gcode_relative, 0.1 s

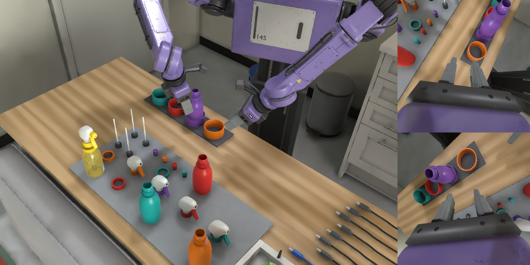R 427 -219 164, -30 10 -95, 70 70 -15, 47. L 411 -64 129, -4 -64 -77, -100 7 0, 34. Base. Camera 1347 180 945, -69 -27 -67, -36 93 0

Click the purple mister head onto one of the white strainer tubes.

T1 G91 G1 X24.7 Y1.5 Z-3.6 A-2.0 B-1.4 C-6.3 S46.9
